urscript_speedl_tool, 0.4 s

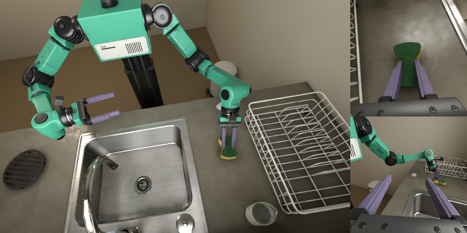R -279 512 394, 91 13 40, 40 3 -92, 80. L 161 722 298, -2 81 -59, -100 0 3, 26. Camera 1659, -8 84 53, 100 9 0

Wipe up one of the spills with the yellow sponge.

speedl(in_tool([0.000, -0.002, 0.003, 0.00, 0.00, 0.00]), a=5) # right
rq_move(0) # right
speedl(in_tool([-0.152, -0.019, -0.107, 0.00, 0.00, 0.00]), a=5) # left
rq_move(183) # left
